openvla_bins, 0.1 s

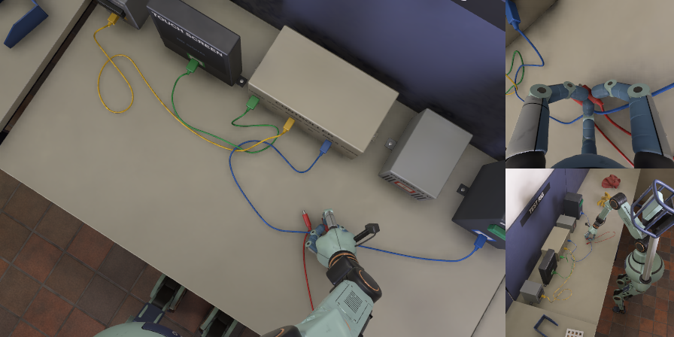R 173 129 1151, -8 -43 90, 14 89 43, 9, tips 0 -11 130, 12 5 132, -13 5 133. Base. Camera 1184, 0 -11 -99

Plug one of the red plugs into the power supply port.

128 127 122 128 128 128 0 128 128 128 128 128 128 129 128 128 128 128 128
